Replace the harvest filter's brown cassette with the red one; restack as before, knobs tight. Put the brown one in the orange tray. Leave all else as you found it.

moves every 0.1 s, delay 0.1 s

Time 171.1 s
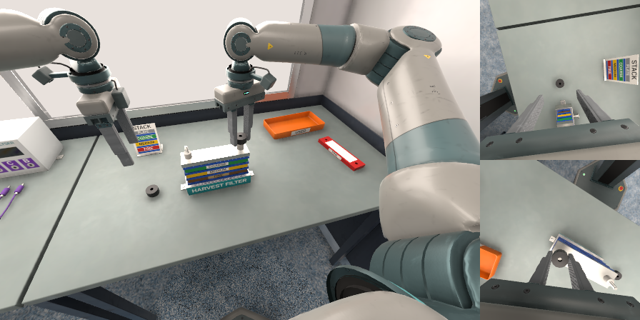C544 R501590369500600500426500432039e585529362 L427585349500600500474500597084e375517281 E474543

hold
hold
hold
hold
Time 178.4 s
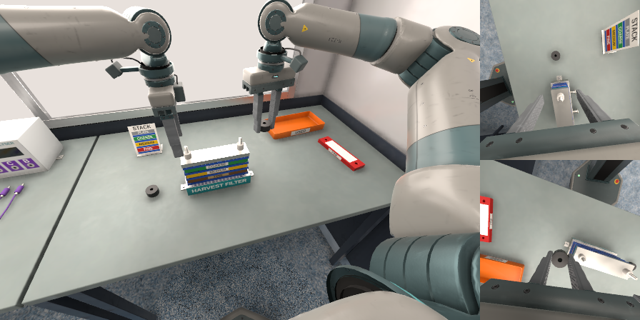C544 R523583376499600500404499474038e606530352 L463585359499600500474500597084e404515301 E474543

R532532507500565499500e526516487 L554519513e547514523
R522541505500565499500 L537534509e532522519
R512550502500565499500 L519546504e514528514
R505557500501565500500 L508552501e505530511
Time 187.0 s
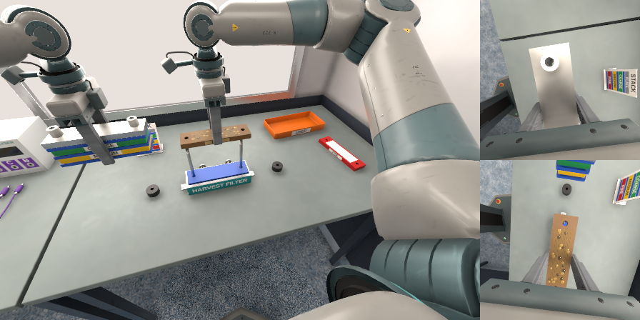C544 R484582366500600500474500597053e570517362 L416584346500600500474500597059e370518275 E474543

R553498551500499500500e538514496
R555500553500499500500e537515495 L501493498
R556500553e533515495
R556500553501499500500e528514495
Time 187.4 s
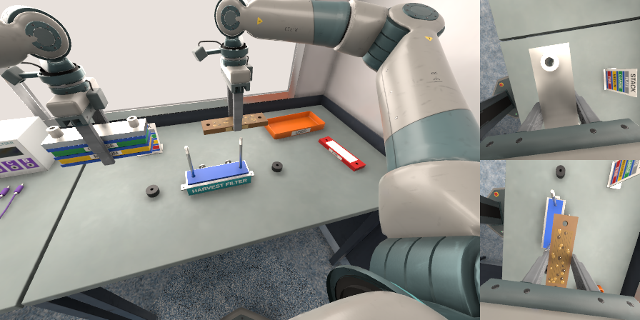C544 R501581383500600499473501596053e585522360 L416584346500600500474500597059e369518275 E474543

R556501553501499500500e524514496
R556503554501498500500e519513497
R555507554e515513498
R554512553e510514500
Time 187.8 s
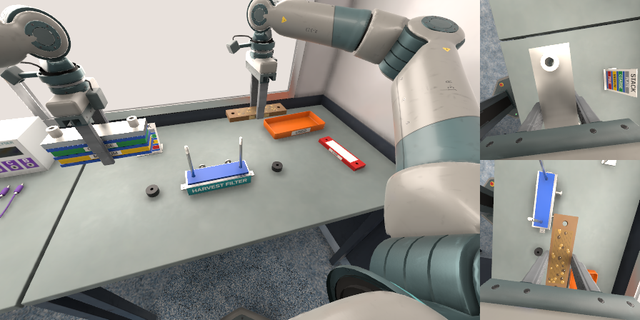C544 R517582399499600499472501596053e592525358 L416584346500600500474500597059e369518275 E474543

R554516552501499499500e505515502
R553519552501498499500e501515503
R553520551e496516506
R552521551e491514507
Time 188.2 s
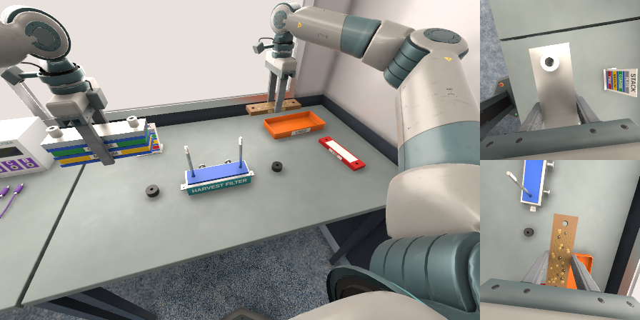C544 R534587417499600499470501595053e595530358 L416584346500600500474500597059e369518274 E474543

R552521551501499499500
R552521551501498499500
R548519548
R545518545
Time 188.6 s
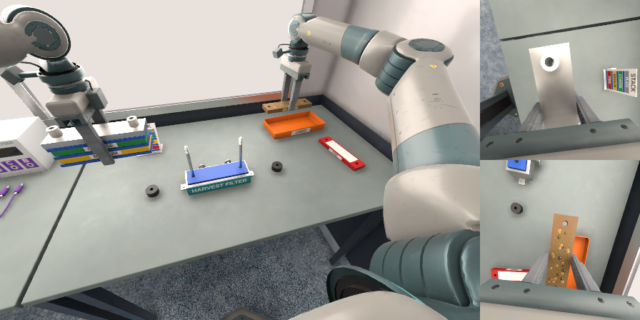C544 R551594434499600498469502595053e592534360 L416584346499600500474500597059e369518274 E474543

R537514537502499499500
R528510528
R517505517
R508502507
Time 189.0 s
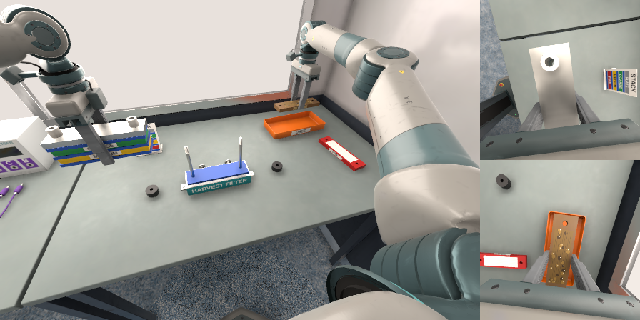C544 R565600448499600499467501594053e582539364 L416584346499600500474500597059e369518274 E474543

R502499501
hold
hold
hold
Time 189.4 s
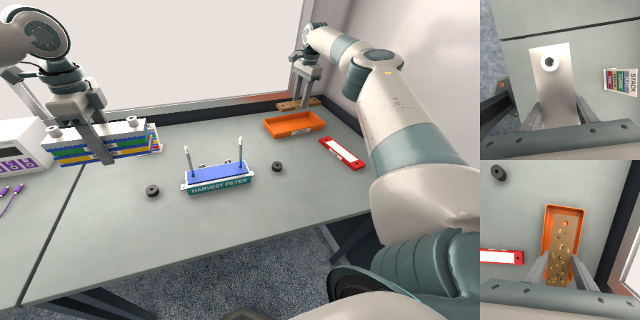C544 R567601451500600500467500594053e578540365 L416584346500600500474500597059e369518274 E474543

hold
hold
R499497495
R498497495
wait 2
R499497496
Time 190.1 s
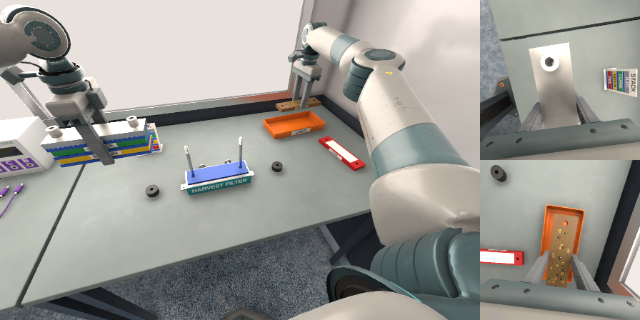C544 R566601450500600500467500594053e578540365 L416584346500600500474500597059e369518274 E474543

hold
R500497496
R500498496
R500506496
R500516496
R500530495
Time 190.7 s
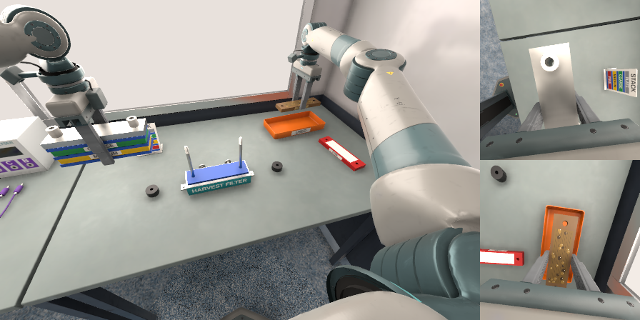C544 R566603450500600500467500594053e579541365 L416584346500600500474500597059e369518274 E474543

R500541495
R500548495
R500550495500501501500
R501542495
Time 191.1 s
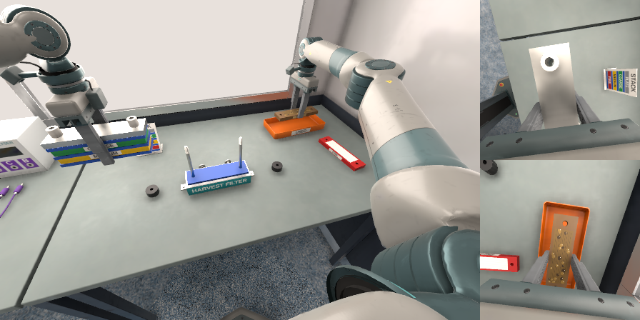C544 R566614450500600500467501594053e582546365 L416584346500600500474500597059e369518274 E474543

R500532496
R500519497
R499510497501500500520
R499502497
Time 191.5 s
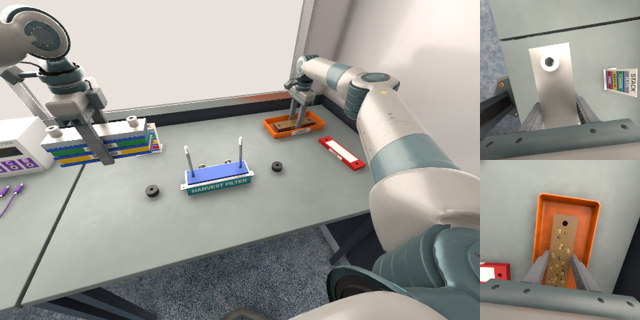C544 R567628449500600499468501595053e583553365 L416584346500600500474500597059e369518274 E474543

hold
hold
hold
hold
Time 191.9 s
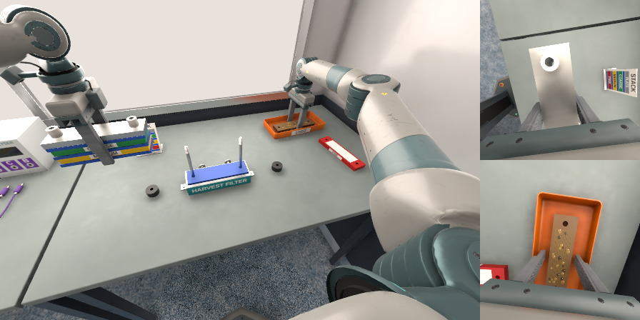C544 R566628449500600500468500595073e584553365 L416584346500600500474500597059e369518274 E474543

hold
hold
R501497498
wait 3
R500491497
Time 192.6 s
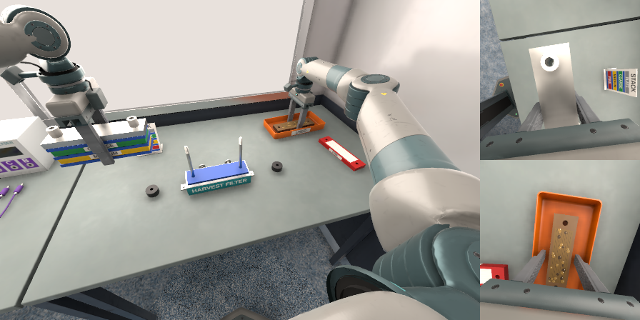C544 R567628449500600500468500595073e583553365 L416584346500600500474500597059e369518274 E474543

R500482497
R500471498
R501465496500502500500
R508467486500510500500
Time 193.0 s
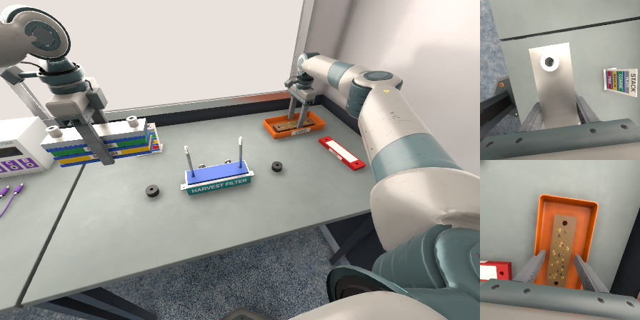C544 R567623449500600500468500595073e584551365 L416584346500600500474500597059e369518274 E474543

R518473473500521500500e539483486
R532483458500534500500e562487475
R541491446500544500500e573491465
R546497439500551500500
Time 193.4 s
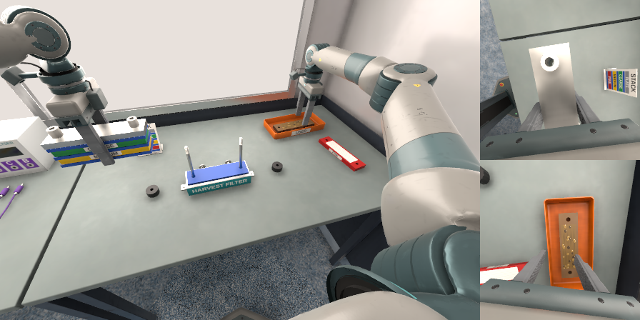C544 R575615439500600500499500600073e602545357 L416584346500600500474500597059e369518274 E474543

R547499436500554500503
R547500435499554501500
R547500435499554501500
R546500437499553501500
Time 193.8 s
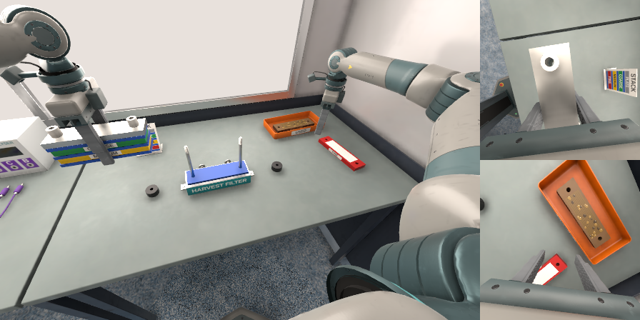C544 R590615419500600501556499583076e626546341 L416584346500600500474500597059e369518275 E474543

R544500441499550500500
R536500451499541500500
R526499464499530500500
R515499478500518500500
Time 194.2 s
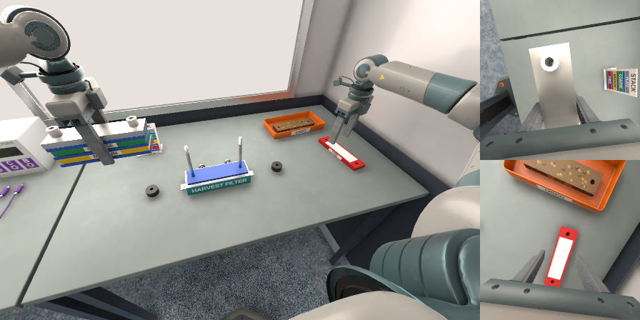C544 R601616405500600501587500550076e637550328 L416583346500600500474500597059e368518275 E474543

hold
R502498495500503500500
hold
R500498498
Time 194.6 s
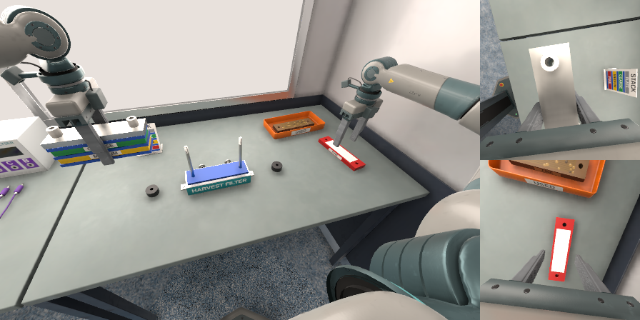C544 R604616401500600500592500540076e641552323 L416584346500600500474500597059e369518275 E474543

hold
hold
hold
R500499500
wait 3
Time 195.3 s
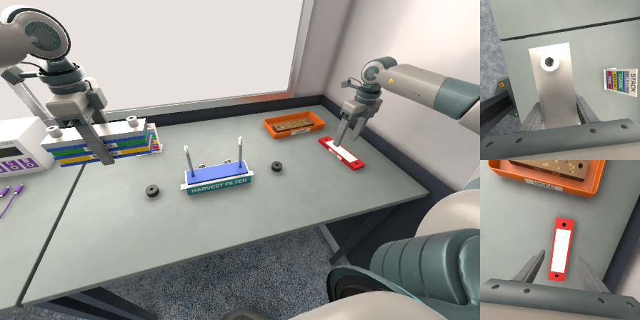C544 R604616401500600500592500540076e641552324 L416584346500600500474500597059e369518275 E474543

hold
R500505498
R501513498
R501524498
R501530497
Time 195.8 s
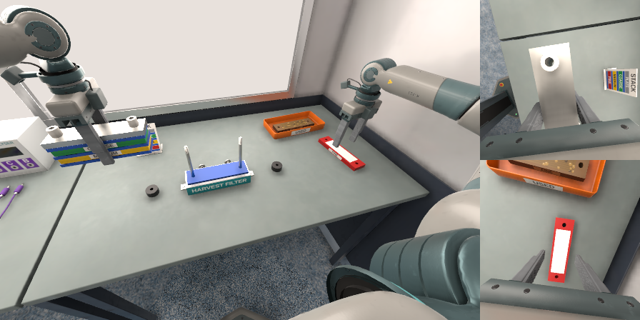C544 R604619401500600500592500540076e641552324 L416584346500600500474500597059e369518275 E474543

R501529498
R501523498
R500513498
R500506498
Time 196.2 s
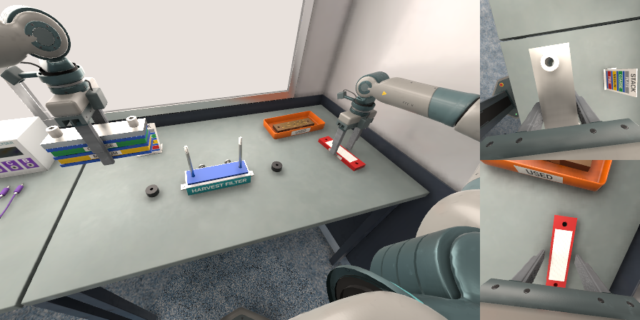C544 R605627401500600500592500540076e641553324 L416584346500600500474500597059e369518275 E474543

hold
hold
hold
R500498498500499500467
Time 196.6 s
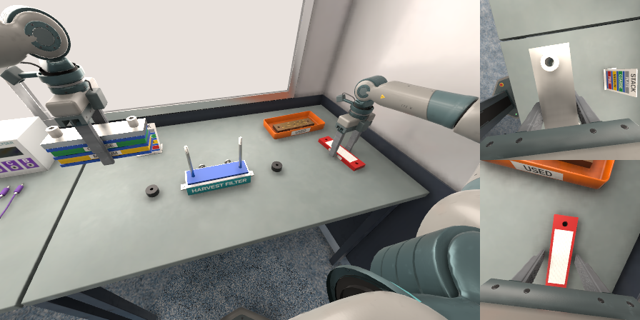C544 R605629401500600500592500540076e641553324 L416584346500600500474500597059e369518275 E474543

hold
hold
hold
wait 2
R500487498
